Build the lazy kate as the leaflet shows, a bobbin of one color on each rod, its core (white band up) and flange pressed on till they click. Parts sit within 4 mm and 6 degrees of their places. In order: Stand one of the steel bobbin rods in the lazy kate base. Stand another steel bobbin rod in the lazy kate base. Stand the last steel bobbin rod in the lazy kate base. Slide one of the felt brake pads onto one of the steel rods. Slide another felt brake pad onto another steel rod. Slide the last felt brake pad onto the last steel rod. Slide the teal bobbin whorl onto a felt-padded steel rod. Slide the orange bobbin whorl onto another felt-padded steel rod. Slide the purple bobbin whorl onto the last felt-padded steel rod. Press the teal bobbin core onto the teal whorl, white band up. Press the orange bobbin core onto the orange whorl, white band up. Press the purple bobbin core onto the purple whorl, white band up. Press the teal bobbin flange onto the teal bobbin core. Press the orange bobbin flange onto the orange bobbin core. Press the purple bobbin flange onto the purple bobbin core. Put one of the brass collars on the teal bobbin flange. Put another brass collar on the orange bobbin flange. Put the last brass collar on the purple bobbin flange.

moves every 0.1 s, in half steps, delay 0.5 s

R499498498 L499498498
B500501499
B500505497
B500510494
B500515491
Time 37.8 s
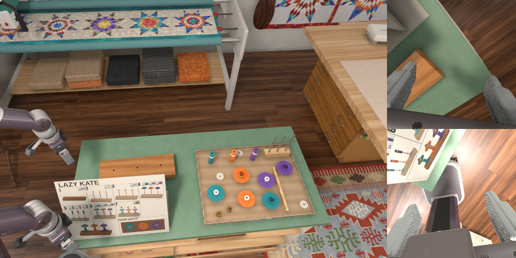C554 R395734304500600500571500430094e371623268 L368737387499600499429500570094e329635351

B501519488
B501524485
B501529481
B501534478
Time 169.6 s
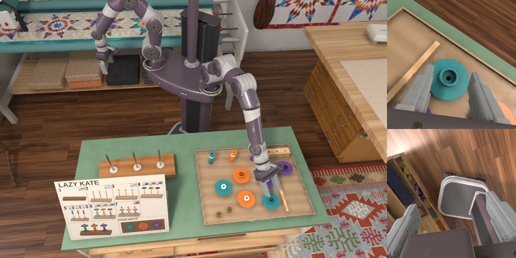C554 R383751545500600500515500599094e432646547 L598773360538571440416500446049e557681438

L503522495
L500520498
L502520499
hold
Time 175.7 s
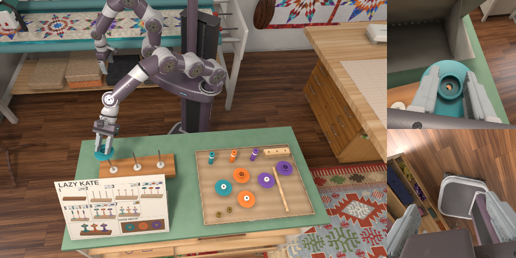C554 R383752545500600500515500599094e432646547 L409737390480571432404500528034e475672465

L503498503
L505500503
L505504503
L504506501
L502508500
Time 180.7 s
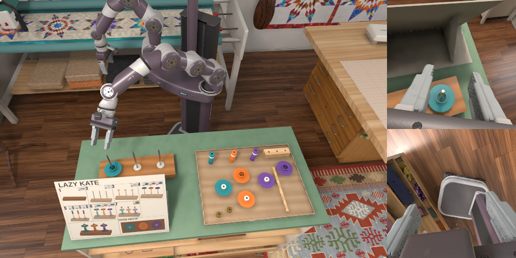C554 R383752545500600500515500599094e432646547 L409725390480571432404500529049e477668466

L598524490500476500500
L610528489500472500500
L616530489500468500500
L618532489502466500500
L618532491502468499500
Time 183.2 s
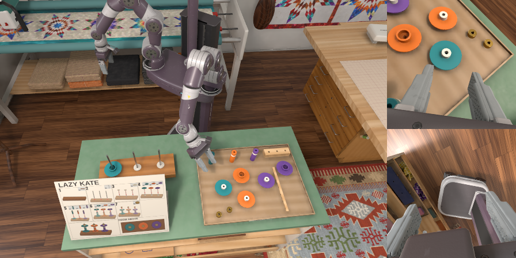C554 R383751545500600500515500599094e432646547 L533762386555571456438500421049e514664447

L559518511498482500500
L531508506500490500500
L512502503
hold
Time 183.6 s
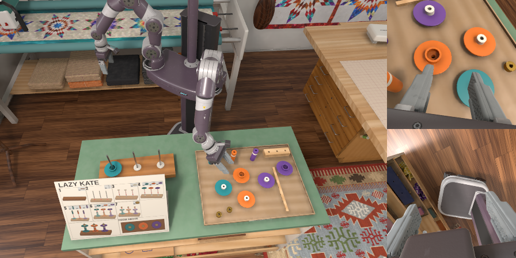C554 R383751545500600500515500599094e432646547 L556769389564571472459500409049e524669440

hold
hold
hold
L498498501
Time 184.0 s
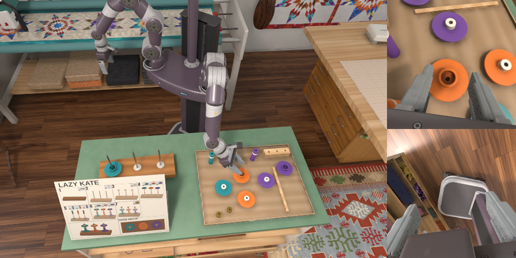C554 R383751545500600500515500599094e432646547 L566773391567571479469500405049e528672438

L497498503
Le496494484
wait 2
L516520496
L527542492
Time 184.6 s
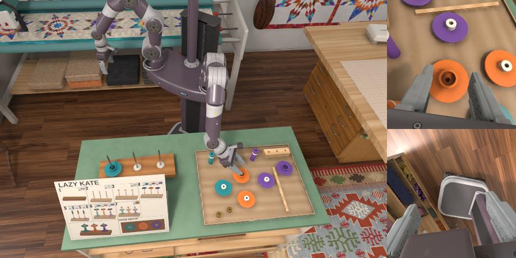C554 R383751545500600500515500599094e432646547 L566773391567571479469500405049e528672438

L527546492
L517540496
L511534499498500500500
L506528500
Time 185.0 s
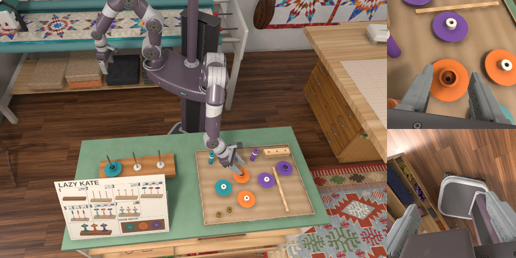C554 R383751545500600500515500599094e432646547 L567774390567571479469500405049e528673437

L503516503
L501506502500500500500
L500500502
L500498502500500500460
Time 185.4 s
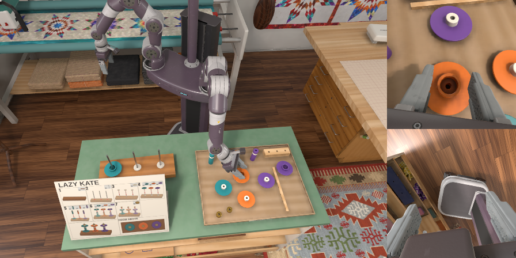C554 R383751545500600500515500599094e432646547 L571783389567571479470500405049e531681433

L500498502500500500460
L500498502500500500460
L500498500500500500490
L501498502500500500490
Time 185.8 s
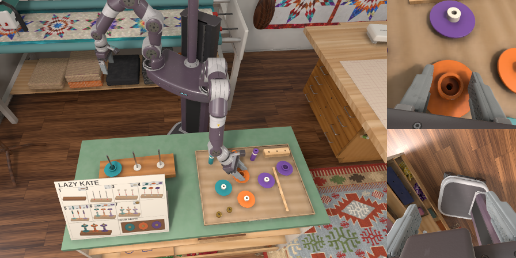C554 R383751545500600500515500599094e432646547 L571786389567571479470500405049e531683432

L501498502500500500490
hold
hold
hold
hold
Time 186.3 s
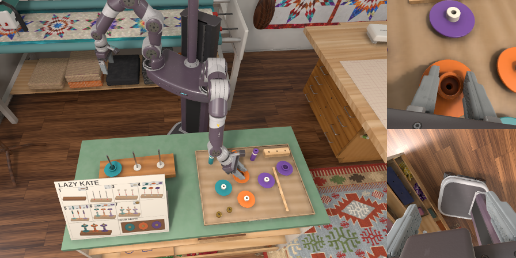C554 R383751545500600500515500599094e432646547 L571786389567571479470500405034e531683432

L498468501
L492436500500504500500
L474414497500510500500
L455406497500516500500
L434412491500524500500
L418426489500530500500
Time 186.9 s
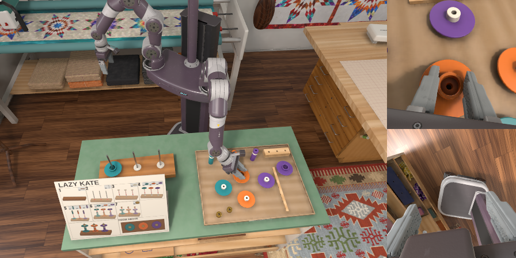C554 R383751545500600500515500599094e432646547 L571784389567571479470500405034e531681433

L406440486500534500500
L400452487500538500500
L398460488500538500500
L396466488500538500500
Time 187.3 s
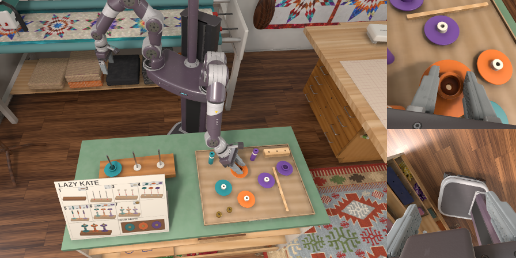C554 R383751545500600500515500599094e432646547 L562766388564571471458500409034e527667442

L395468492500540502500
L392468493500540502500
L391470497500540502500
L388470500500538500500
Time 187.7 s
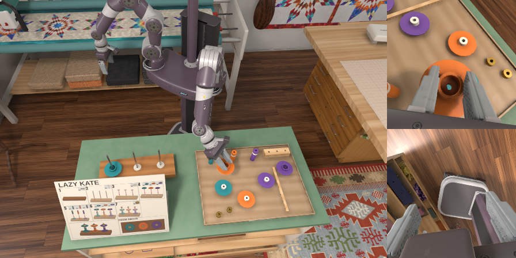C554 R383751545500600500515500599094e432646547 L541755385555570455437500423034e519659451

L388470502500538500500
L387468504500538502500
L386470508501540502500
L387470512501540502500
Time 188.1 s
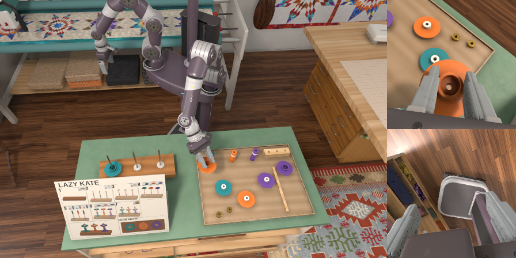C554 R383751545500600500515500599094e432646547 L519749383540570442418500443034e513655458

L388470517500538502500
L388470519500536500500
L388472519500536500500
L385474520500536502500
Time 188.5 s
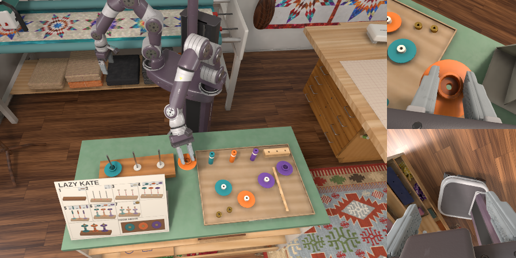C554 R383752545500600500515500599094e432646547 L495743384523571433405500468034e507652463

L385476522500538502500
L387478523500538502500
L396488521500534502500
L409498518500530502500
